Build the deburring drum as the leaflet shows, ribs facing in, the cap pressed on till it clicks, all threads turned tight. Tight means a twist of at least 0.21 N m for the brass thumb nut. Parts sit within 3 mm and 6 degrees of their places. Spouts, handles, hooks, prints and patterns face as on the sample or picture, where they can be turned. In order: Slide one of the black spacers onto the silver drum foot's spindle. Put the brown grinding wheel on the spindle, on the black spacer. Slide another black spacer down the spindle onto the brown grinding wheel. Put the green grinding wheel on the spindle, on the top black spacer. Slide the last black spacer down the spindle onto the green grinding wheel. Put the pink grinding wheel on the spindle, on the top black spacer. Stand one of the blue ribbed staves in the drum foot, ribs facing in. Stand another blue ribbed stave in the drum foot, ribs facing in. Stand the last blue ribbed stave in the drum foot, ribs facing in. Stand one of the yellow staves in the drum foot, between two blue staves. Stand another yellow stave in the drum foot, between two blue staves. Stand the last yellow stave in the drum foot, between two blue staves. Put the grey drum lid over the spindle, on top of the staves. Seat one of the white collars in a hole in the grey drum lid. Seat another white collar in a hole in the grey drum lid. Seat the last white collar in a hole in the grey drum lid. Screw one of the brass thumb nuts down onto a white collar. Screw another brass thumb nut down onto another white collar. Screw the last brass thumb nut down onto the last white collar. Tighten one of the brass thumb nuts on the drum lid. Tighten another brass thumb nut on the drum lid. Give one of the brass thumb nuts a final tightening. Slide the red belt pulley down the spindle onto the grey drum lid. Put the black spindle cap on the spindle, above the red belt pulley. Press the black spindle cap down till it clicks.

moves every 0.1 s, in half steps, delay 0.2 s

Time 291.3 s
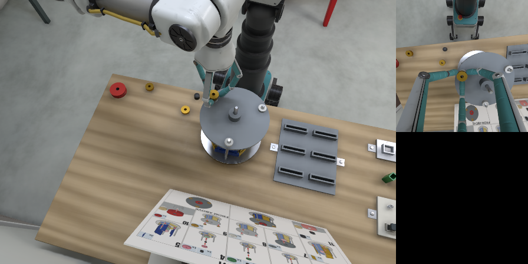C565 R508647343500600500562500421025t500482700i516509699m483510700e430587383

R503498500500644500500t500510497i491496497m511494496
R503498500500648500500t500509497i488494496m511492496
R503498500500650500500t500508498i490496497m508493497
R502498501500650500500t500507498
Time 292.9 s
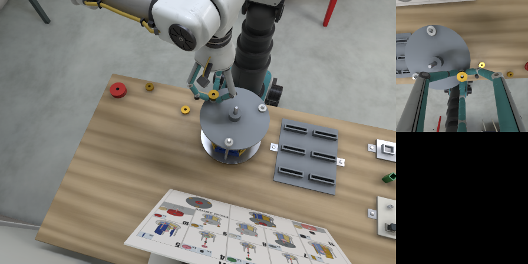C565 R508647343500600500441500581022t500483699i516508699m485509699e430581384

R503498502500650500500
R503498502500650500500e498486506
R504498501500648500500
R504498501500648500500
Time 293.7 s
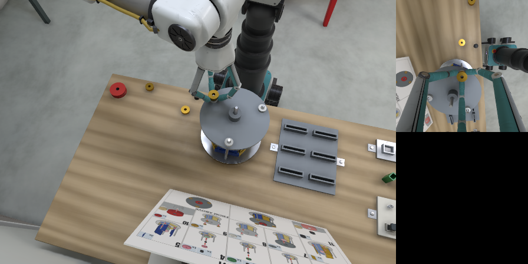C565 R507647343500600500586500552021t500483699i515508699m485509699e430576385

R504498501500642500500
R503498500500604500500
R503498500t500509497i488496496m511492496
Rt500510497i487496496m512491496
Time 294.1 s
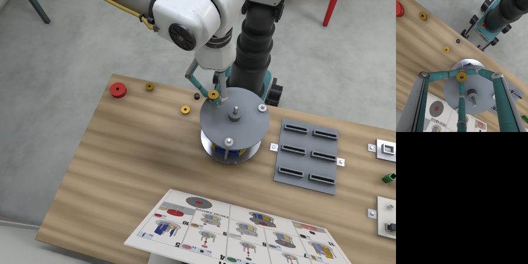C565 R508647343500600500597500474021t500483699i515508699m484508699e430573385

R503498500500506500500t500507498i491498497m508493497
Rt500508498i490498497
Rt500509497i489496496m510492496
R503498500500498500500t500505499i494498499m505496499
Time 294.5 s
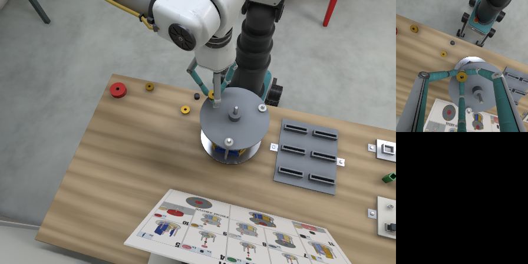C565 R508647343500600500591500458022t500483699i515508699m484508699e430573385

R503498500500494500500t500501500i499500500m500500501
R503498500500470500500t500499500i501501500m499500500
R503498500500430500500t500499500i501501500m499501500
R503498500499392502500t500498499i502501499m498501499
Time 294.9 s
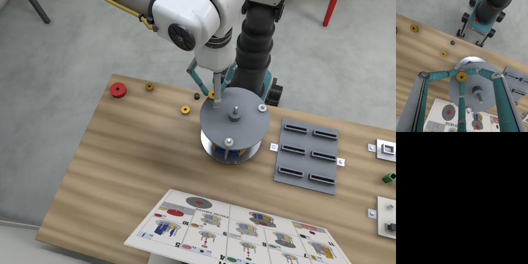C565 R508647343500600500592500460024t500482699i516508699m484509700e430573385

R502498501499370502500i502501500e496512502
R502498501499362502500t500499500m498501500
R502496504500360500500
R503498502500360500500
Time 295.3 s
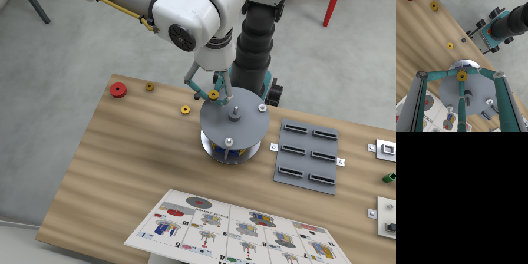C565 R508647343500600500599500515029t500479698i518510699m482510699e430575385

R502498501500360500500t500499500m499501500
R503498500499360502500i501501500
R502498501499360502500t500499500e496512502
R503498502500360500500
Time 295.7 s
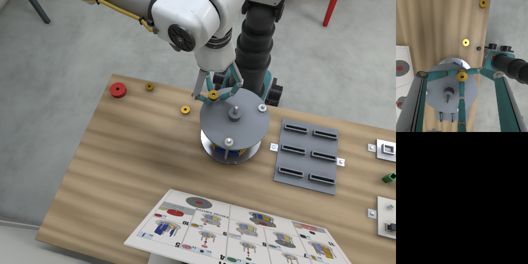C565 R508647343501600500560499580030t500478699i519510699m481511699e430577385

R503498502500360500500
R503498502500360500500
R502498501500358500500e495510504
R503498502500358500500
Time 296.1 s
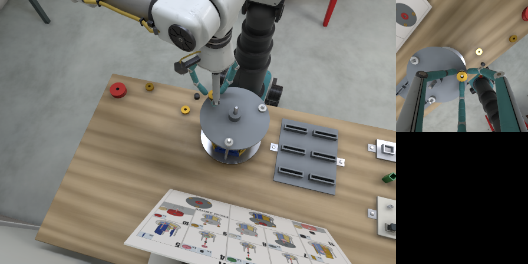C565 R508647343500600500486500599032t500478699i520511699m480511699e430579384

R502498501500358500500
R504498501500360500500
R503498500500360500500
R503498500498360499500e499510502
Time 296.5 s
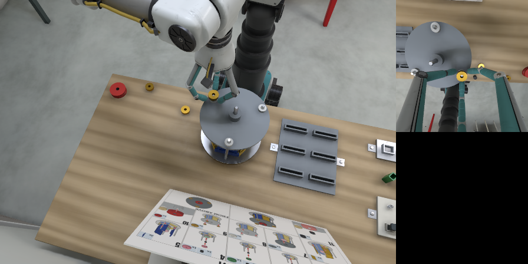C565 R507647343500600501420500560032t500478699i520511699m480511699e430581384

R502498501498360499500
R503498502498360499500
R503498502499360502500
R503498502499360502500
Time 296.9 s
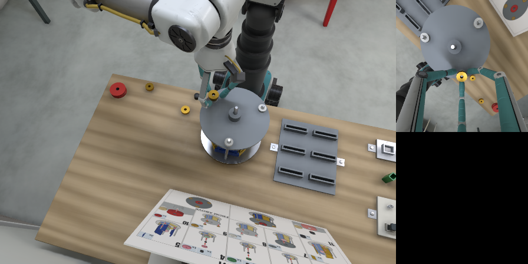C565 R508647343500600500401501486032t500478699i520511699m480511699e430582384

R502498501499360502500e499510502
R502498501500360500500
R502498501500360500500
R503498500500358500500e498506503
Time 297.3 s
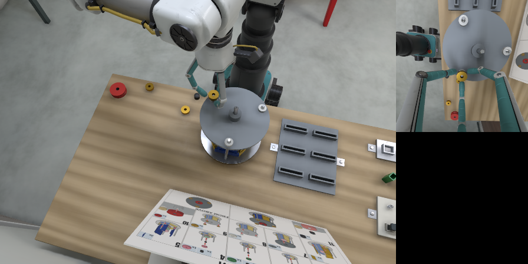C565 R508647343500600500439500421032t500478699i520511699m480511699e430584384

R503498500500358500500
R504498501500360500500
R503498502500360500500
R503498502499384502500
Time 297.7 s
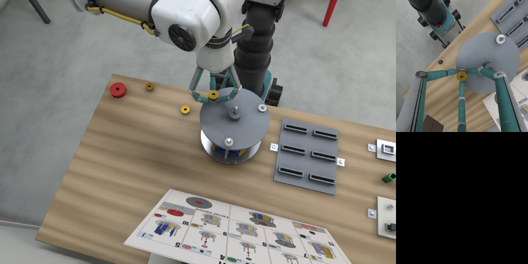C565 R507647343500600500513500401032t500478699i520511699m480511699e430585384

R502498501499424502500
hold
hold
hold
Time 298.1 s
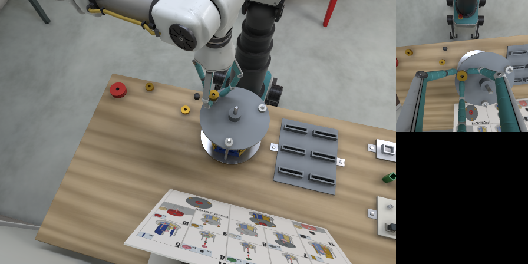C565 R507647343500600500567500425032t500478699i520511699m480511699e430587383

hold
R503498502500502500500t500501500i498499500m502499500
R503498502500506500500t500504500i496498500m504498500
R503498502500514500500m504498500
R504498501500526500500t500504500i496498500m504498500
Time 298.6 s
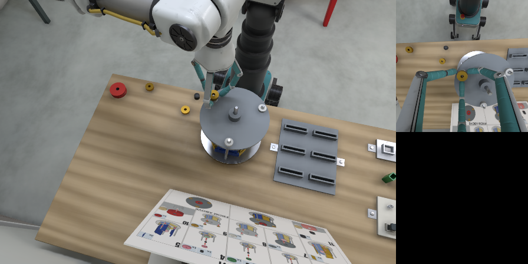C565 R507647343500600500568500427031t500478699i519511699m481511699e430587383

R503498500500562500500t500504500i500501500m501500500
R503498500500600500500t500502500i497499499m504498499e498492503
R502498501500630500500t500506498i491496497m508494497
R504498501500642500500t500510496i485492495m513492495
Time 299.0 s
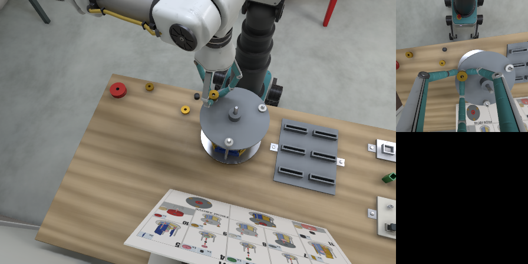C565 R507647343500600500558500418024t500482699i517509700m484510700e430587383

R504498501500648500500
R504498501500648500500e496488505
R504498501500650500500
R503498500500648500500i487492495m513494495
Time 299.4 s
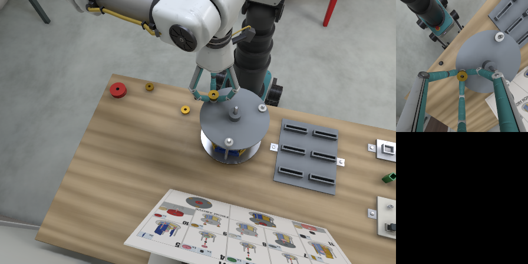C565 R507647343500600500487500401022t500483699i515509699m485508699e430585383

R503498500500650500500
R503498500500650500500
R503498500500650500500
R503498500500650500500m513495496e495490506
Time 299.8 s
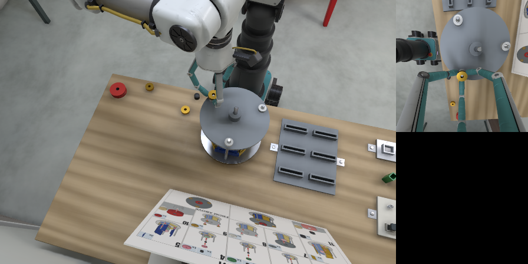C565 R507647343500600501418500442021t500482699i515508699m485508699e430583384

R503498500500648500500
R503498500499648502500
R503498500499648502500
R500498500499650502500
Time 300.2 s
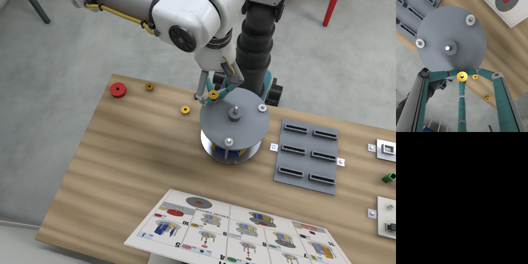C565 R508647343500600501402500521021t500483698i515508699m485508699e430582384

R500498500500650500500e493488510
R500498500500650500500
R500498500500650500500
R502498501500650500500
